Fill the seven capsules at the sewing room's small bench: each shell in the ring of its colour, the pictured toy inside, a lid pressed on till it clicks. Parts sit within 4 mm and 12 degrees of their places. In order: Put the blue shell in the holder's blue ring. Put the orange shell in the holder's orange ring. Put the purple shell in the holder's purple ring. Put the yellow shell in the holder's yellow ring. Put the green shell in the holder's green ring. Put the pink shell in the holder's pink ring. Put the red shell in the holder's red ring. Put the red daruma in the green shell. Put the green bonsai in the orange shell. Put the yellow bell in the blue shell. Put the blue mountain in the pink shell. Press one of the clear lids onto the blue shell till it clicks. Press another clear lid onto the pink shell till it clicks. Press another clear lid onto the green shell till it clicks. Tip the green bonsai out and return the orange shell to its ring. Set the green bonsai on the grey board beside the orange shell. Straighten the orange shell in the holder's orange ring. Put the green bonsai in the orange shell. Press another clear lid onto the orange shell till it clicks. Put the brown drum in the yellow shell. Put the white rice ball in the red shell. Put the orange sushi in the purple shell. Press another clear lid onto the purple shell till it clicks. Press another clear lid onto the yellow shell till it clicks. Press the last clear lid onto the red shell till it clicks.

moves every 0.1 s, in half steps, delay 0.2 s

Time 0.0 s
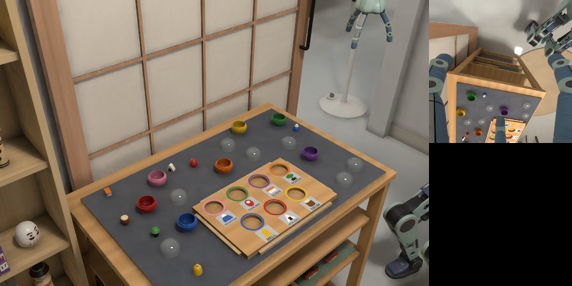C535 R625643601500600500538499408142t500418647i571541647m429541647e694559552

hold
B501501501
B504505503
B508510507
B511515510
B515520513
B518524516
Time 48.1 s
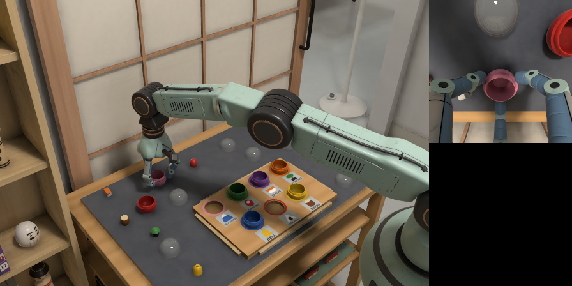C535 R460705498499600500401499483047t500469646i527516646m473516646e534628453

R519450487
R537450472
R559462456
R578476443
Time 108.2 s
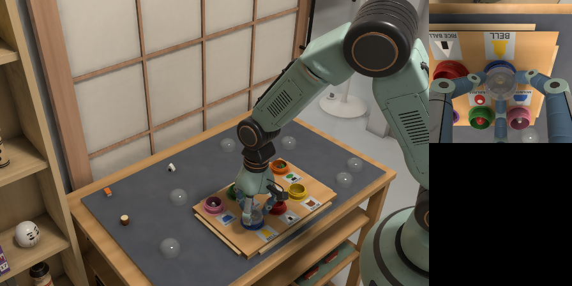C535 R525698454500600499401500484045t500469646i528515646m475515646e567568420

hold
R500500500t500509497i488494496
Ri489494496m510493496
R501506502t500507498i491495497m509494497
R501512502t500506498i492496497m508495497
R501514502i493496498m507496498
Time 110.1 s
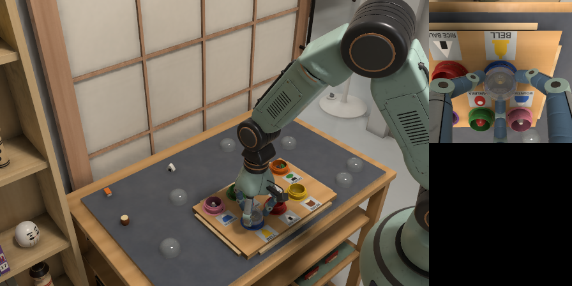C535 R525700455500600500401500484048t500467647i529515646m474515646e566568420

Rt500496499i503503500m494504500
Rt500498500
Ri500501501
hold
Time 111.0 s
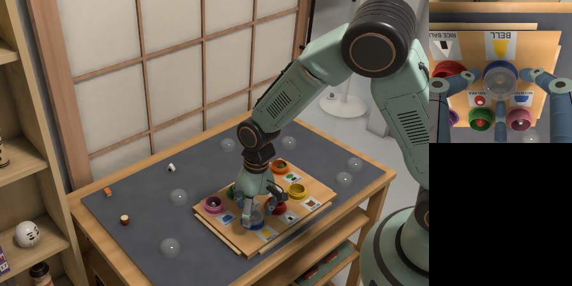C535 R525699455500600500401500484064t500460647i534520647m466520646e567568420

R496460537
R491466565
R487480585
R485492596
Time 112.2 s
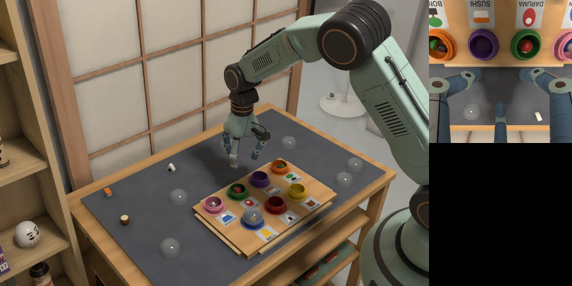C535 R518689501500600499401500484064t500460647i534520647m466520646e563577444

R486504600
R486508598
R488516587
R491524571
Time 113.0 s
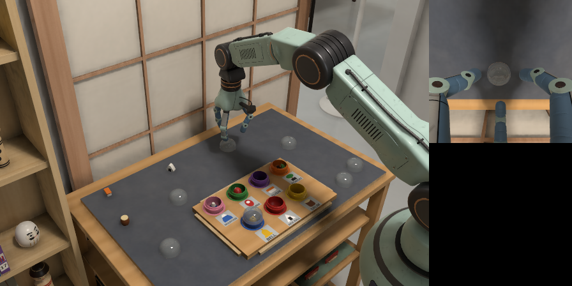C535 R513695540500600499401500483064t500460647i534520647m466520646e558605472

hold
hold
R500516500
R500530500
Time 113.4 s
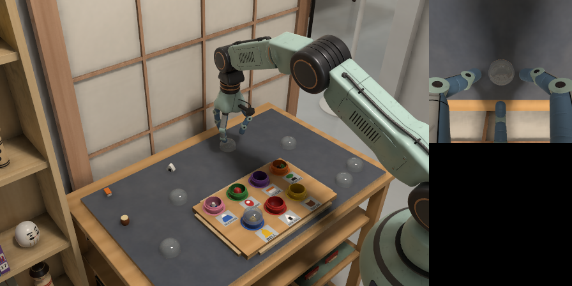C535 R512696541500600500401500484064t500460647i534520647m466520646e558605472

R499540498
R497540499500498500500
R500534500
R500522500
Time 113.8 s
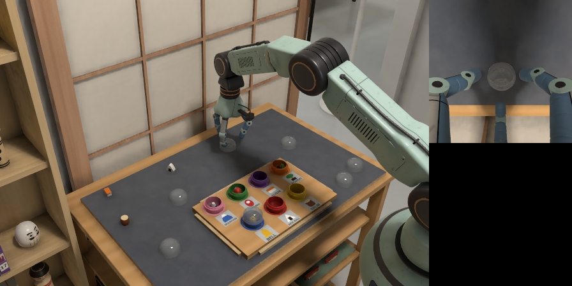C535 R512703541500600500401500483064t500460647i534520647m466520646e557609474

R500510500
R499504498
hold
R500500500
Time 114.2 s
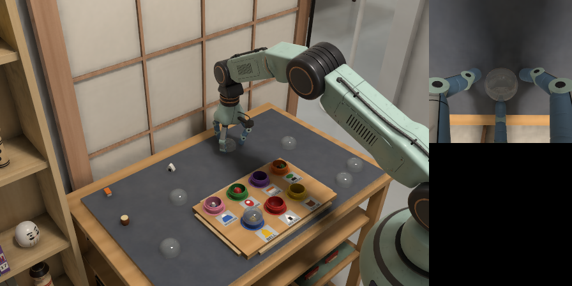C535 R512707541500600500402500483064t500460647i534520647m466520646e557610474

Rt500505500i495497500m504497500
hold
Rt500505500i495497500m504498500
Rt500506500i495497500m504498500
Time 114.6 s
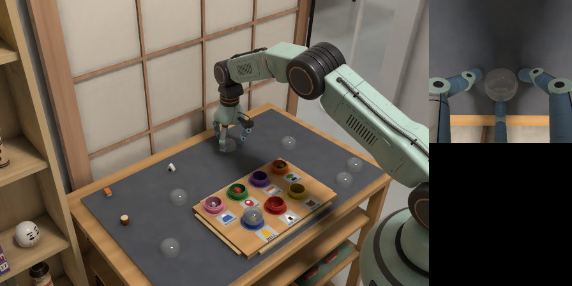C535 R512707541500600500402500483059t500462647i532519647m467519646e557610474

Rt500505500i495497500m504498500
Rt500506500i495497500m504498500
Rt500503500i499500500m499500500
Rt500504498i494497497m505497498
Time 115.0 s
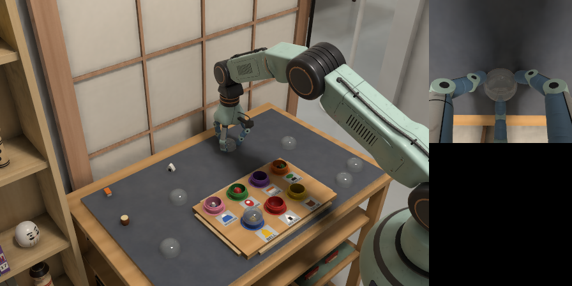C535 R512707541500600500402500483048t500469647i527516647m471517647e557610474

Rt500508497i488493495m511493496
Rt500511496i485491494m516491495
R500498500m515492495
R500488500
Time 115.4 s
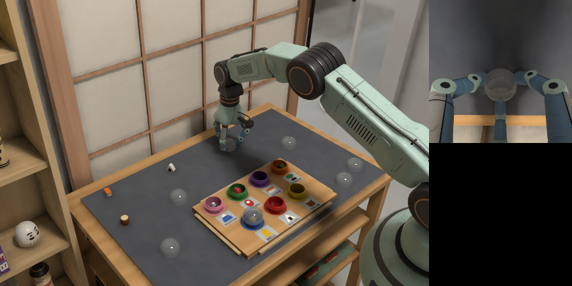C535 R512707541500600500402500483044t500470646i525515646m472516646e557610474

R500472500m513493495
R499456496
R498444488
R494438466
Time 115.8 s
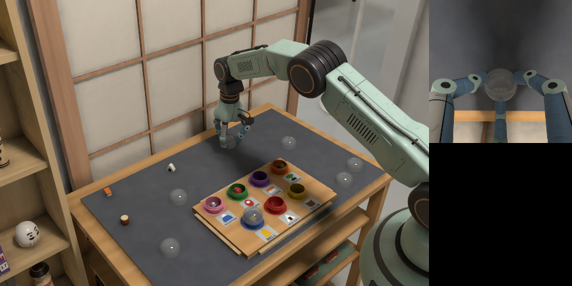C535 R512701540500600500402500483044t500471646i525514646m473516646e557607473

R491440444
R487458422
R484478406
R484490400
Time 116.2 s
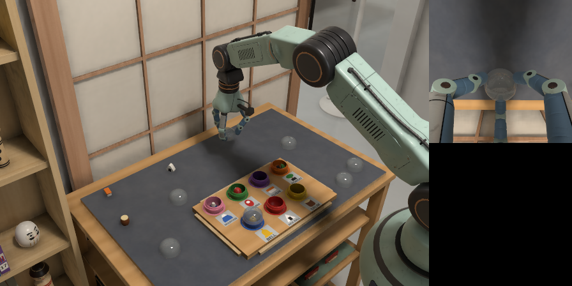C535 R511690532500600500401500483044t500471646i525514646m473516646e558598467

R484496400
R484500400
R485502402
R484500400
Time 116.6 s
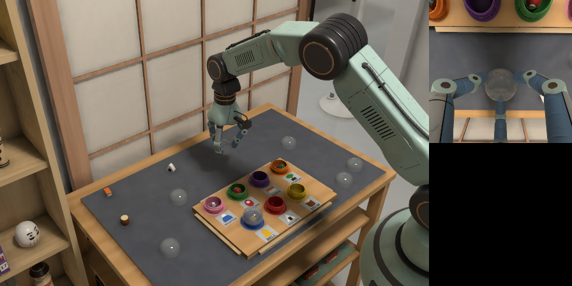C535 R507689507500600500401500483044t500471646i525514646m473516646e557584449

R484500400
R485502402
R485504403
R487508414
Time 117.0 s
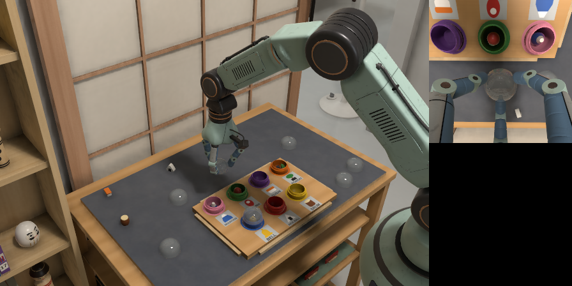C535 R503689485500600500401500483044t500471646i525514646m473516646e557578436

R488514428
R492522448
R496524470
R497516486
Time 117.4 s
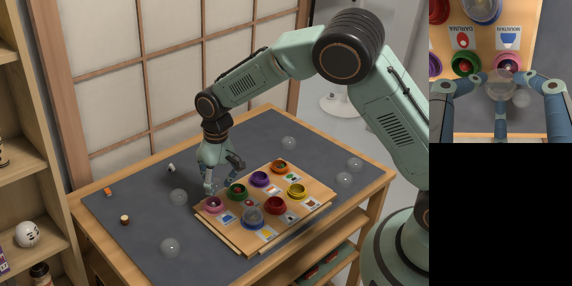C535 R501692469500600500401500483044t500471646i525514646m473516646e557576428

hold
Ri486494495m512492495
hold
R500502500
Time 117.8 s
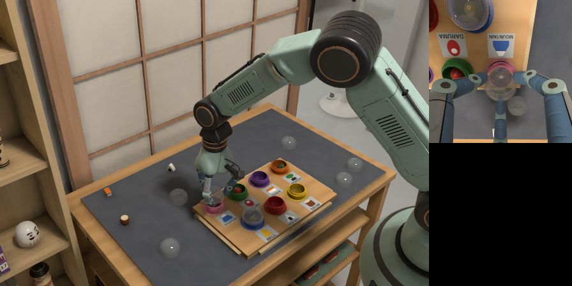C535 R501694467500600500402500483044t500471646i526514646m473516646e556577428

R500512500
R499520498
R499520498
R500514500
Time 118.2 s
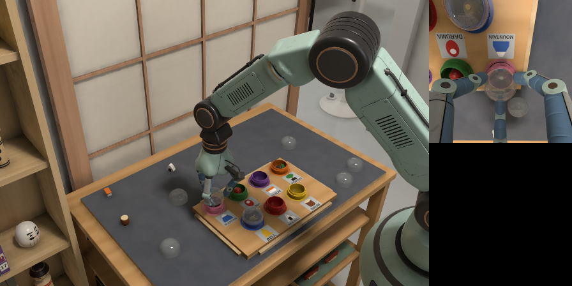C535 R501696467500600500401500483044t500471646i525515646m472515646e555577428

R500512500
R500510500
R500508500
R500506500
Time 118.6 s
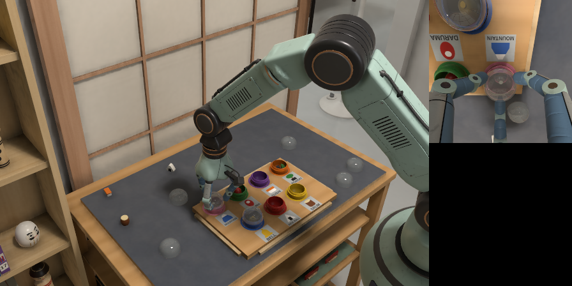C535 R501699467500600500401500483044t500471646i525515646m472515646e554579429

Ri487493495m514493495
R501506502
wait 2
R500510500t500514495i482490493m518490493
R500512500t500523490i471483484m529484485
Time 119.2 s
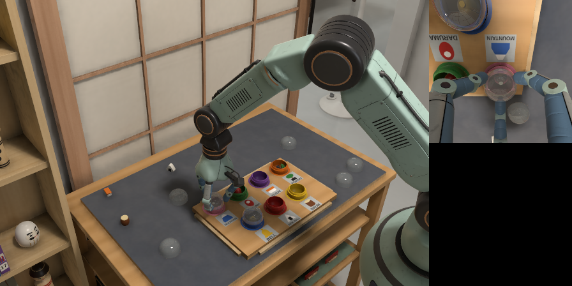C535 R501699467500600500401500483044t500471646i525515646m472516646e554579429

R500516500t500530485i463479476m537479477
R498522501t500530484i463479475m537479476
R500526500m537479477
R500530500
R498534501
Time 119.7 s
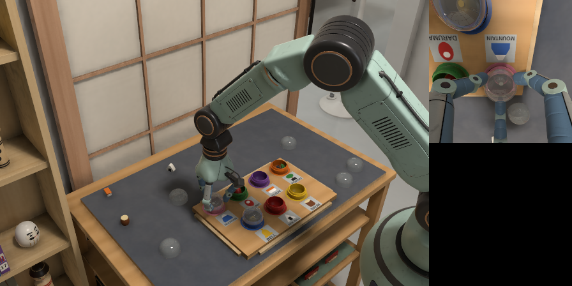C535 R501700467500600500401500483042t500472645i525515645m473515645e553580429

R498536501
R500536500
R500534500
R500526500
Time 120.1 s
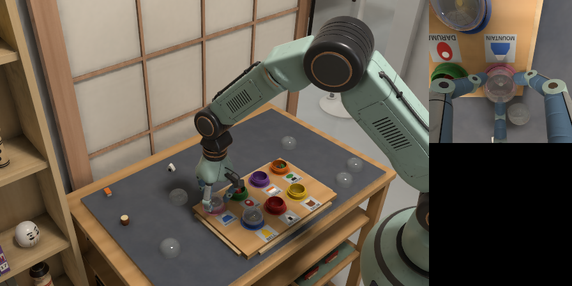C535 R501700467499600501401499483043t500471645i525514645m473515644e553580429

R500518500
R500514500
R500512500
hold
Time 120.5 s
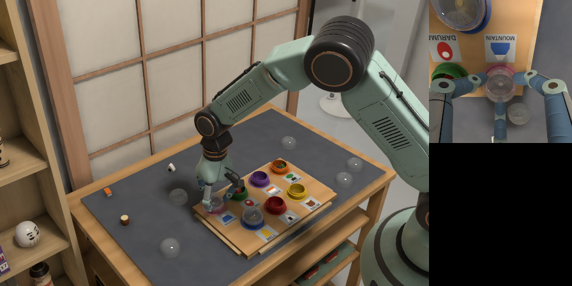C535 R501700467500600500401500483042t500471645i525514645m473515645e553579429

R500512500
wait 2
R500508500t500525489i469482482m531483484
R500504500t500520493i475486488m525486489
R500500500t500516495i479488491m521488492
R500494500t500514496i482490493m518490494
R500488500t500513496i484491493m516491494
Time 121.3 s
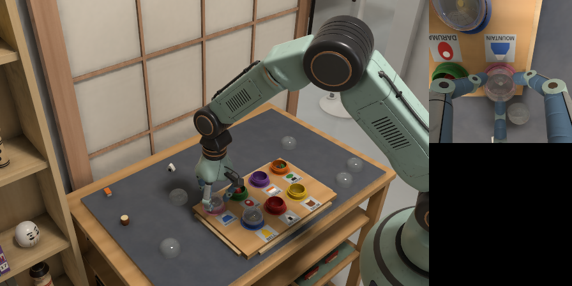C535 R501700467500600500401500483043t500471645i525514646m473515645e553579429

R501482502t500511496i485492494m514492495
R501486502i486492494m513492495
Rt500510497i487493495m513493496
Rm512493496
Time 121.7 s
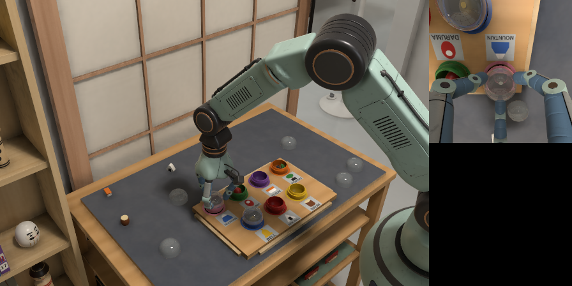C535 R501697467500600500401500483044t500471646i525514646m473515646e554578428

Rt500509497i488494496
R499502498t500508497i489494496m510494496
R500508500t500507498i491495497m509495497
R500512500500502500500t500506498i492496497m508496497
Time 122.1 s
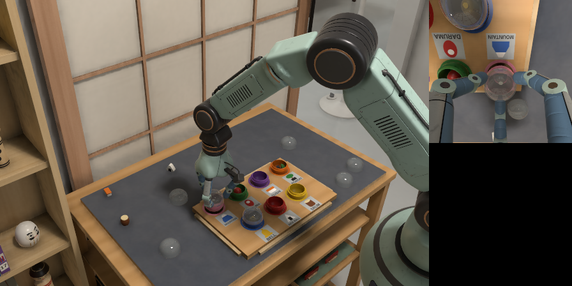C535 R501697467500600500401500483044t500470646i525514646m472515646e555578428

R500512500i493496498m507496498
R500510500t500505499
R502508499i493497498m506496498
R502506499
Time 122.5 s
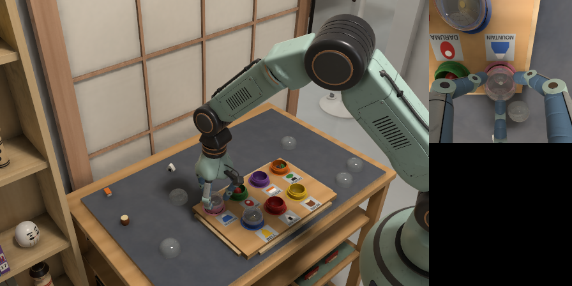C535 R501699467500600500401500484045t500470646i526515646m472516646e554579429

Ri494497498m506497498
R500504500
hold
Rt500504499m505497499
Rt500503499i496498499m504497499
Rt500501500i498499500m501499500
Rt500499500i501501500m499501500
Rt500497500i503502500m497502500
Rt500495500i504503500m496503500
Rt500490500i508505500m492505500
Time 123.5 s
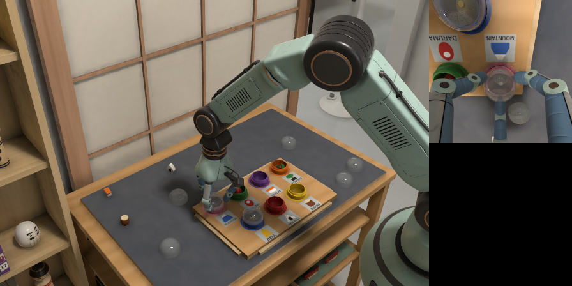C535 R501699467500600500401500484048t500469647i527516647m471517646e554579429

Rt500493500i506503500m496503500
Rm499501500
hold
R500498500
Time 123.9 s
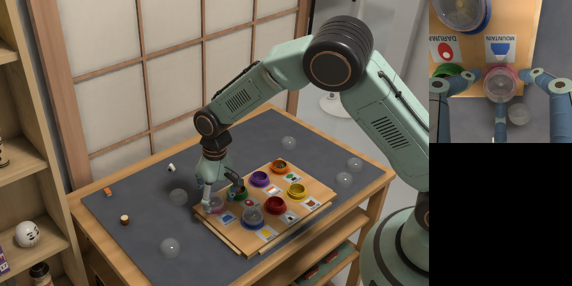C535 R501700467500600500401500484064t500460647i534520647m465520646e553579429

R500496500
R500490500
R501482502
R504470505
R508460512
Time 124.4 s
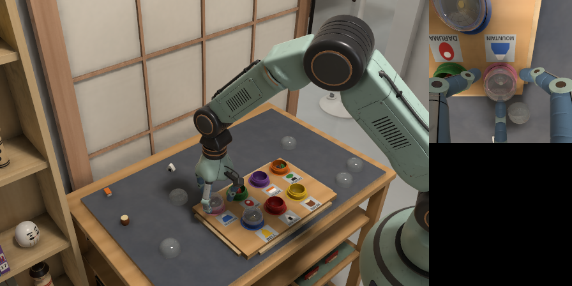C535 R501698467500600500401500484064t500460647i534520647m466520646e554578428

R523460530
R541470549
R555482566
R563492576
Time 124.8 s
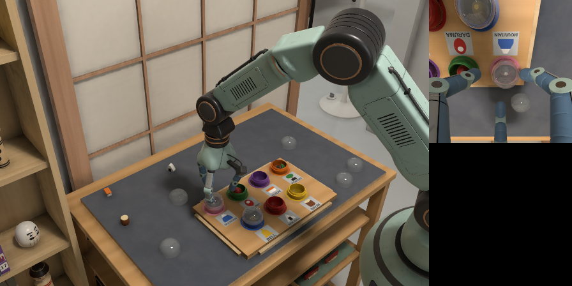C535 R504690472500600500401500484064t500460647i534520647m466520646e559575430

R564498579
R564500579
R564502579
R564500581
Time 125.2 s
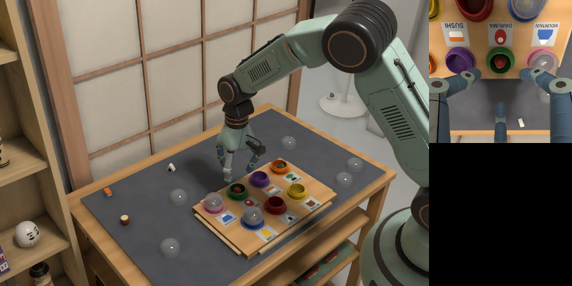C535 R518689488500600499401499484064t500460647i534520647m466520646e564573438

R564500581
R564500579
R564500579
R564500579
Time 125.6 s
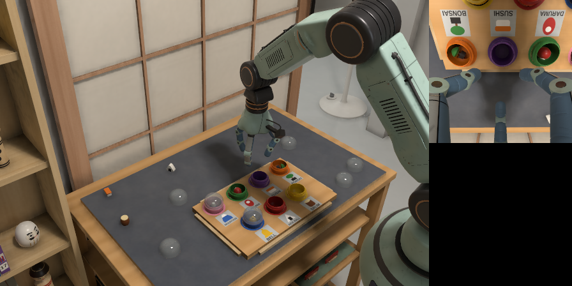C535 R530689504500600499401499484064t500460647i534520647m466520646e568574445

R564500579
R564502579
R563504577
R560508574
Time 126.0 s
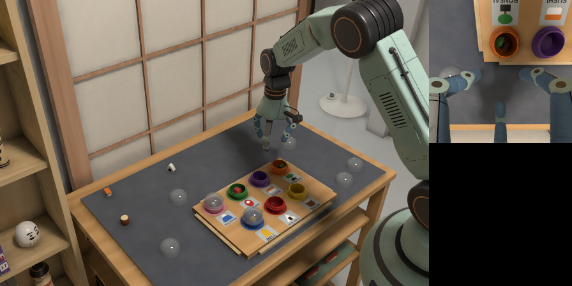C535 R544689521499600499401499483064t500460647i534520647m466520646e573577456

R553516566
R544524554
R530530538
R519530523
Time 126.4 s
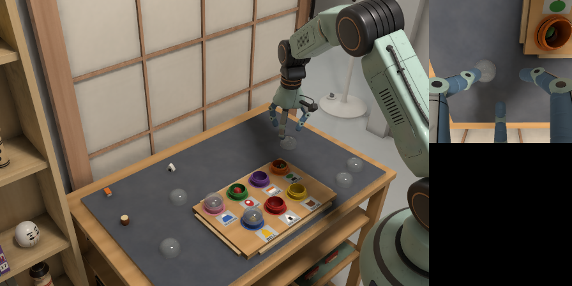C535 R557691538500600499401499484064t500460647i534520647m466520646e578582467

R508518510
R503506503
hold
hold
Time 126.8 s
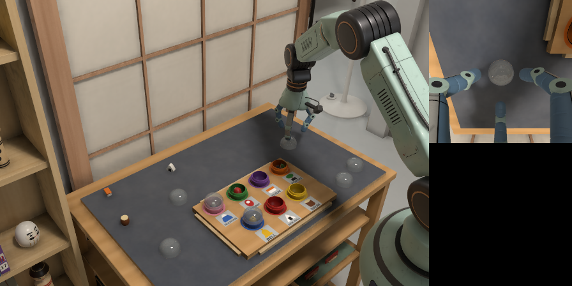C535 R562696543500600500401500484064t500460647i534520647m466520646e580586473

R497516499
R497530499
R498540501
R500540500
